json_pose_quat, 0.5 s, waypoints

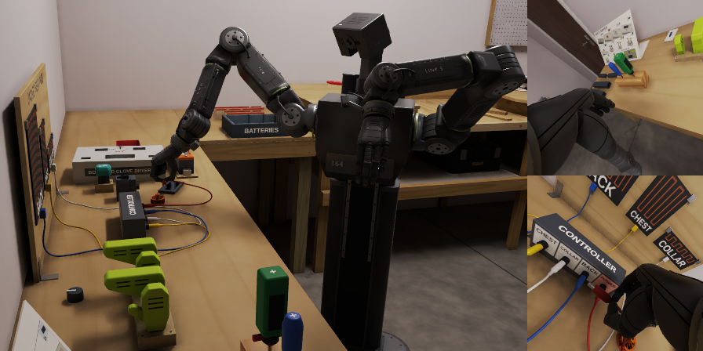R 256 -561 111, 0 0 -100, 47 -88 0, 0, tips 15 31 90, 16 44 92, 6 38 52, -9 35 47, -18 35 43. L 541 51 303, 0 0 -100, -100 0 0, 81, tips 13 10 103, 18 -89 104, 3 -90 105, -11 -90 102, -24 -88 86. Base. Camera 1614 146 628, -91 -27 -31, -29 96 3
{"right": {"position": [0.256, -0.561, 0.111], "rotation": [0.001, 0.970, 0.244, -0.001], "gripper": 0.000, "thumb": [0.015, 0.031, 0.090], "index": [0.016, 0.044, 0.092], "middle": [0.006, 0.038, 0.052], "ring": [-0.009, 0.035, 0.047], "little": [-0.018, 0.035, 0.043]}, "left": {"position": [0.541, 0.051, 0.303], "rotation": [0.000, -0.707, 0.707, 0.001], "gripper": 0.081, "thumb": [0.013, 0.010, 0.103], "index": [0.018, -0.089, 0.104], "middle": [0.003, -0.090, 0.105], "ring": [-0.011, -0.090, 0.102], "little": [-0.024, -0.088, 0.086]}, "base": [0.000, 0.000, 0.000]}

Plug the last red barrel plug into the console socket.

{"right": {"position": [0.257, -0.561, 0.111], "rotation": [0.001, 0.969, 0.246, -0.002], "gripper": 0.001, "thumb": [0.016, 0.035, 0.088], "index": [0.017, 0.039, 0.088], "middle": [0.006, 0.037, 0.053]}, "left": {"position": [0.542, 0.052, 0.302], "rotation": [0.000, -0.708, 0.707, 0.001]}, "base": [-0.026, -0.039, 0.048]}
